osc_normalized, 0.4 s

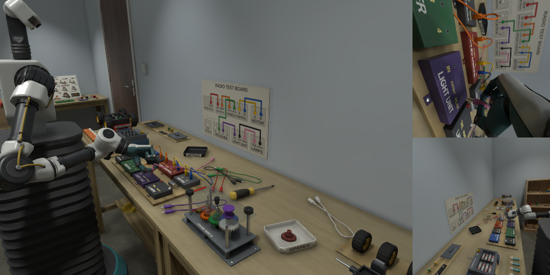R 345 -408 74, 24 -68 -70, 96 28 6, 1, tips 17 35 106, 19 56 107, 6 46 61, -10 44 55, -22 43 50. Base. Camera -50 -1358 533, 54 79 -31, 82 -57 -3

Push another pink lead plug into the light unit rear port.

[0.001, -0.001, 0.000, 0.000, 0.000, 0.000, 0.99, 0.000, 0.000, 0.000, 0.000, 0.000, 0.000, 0.000, 0.000, 0.007, 0.002, 0.000, 0.007, 0.000, 0.000, 0.000, 0.000, 0.000, 0.000]
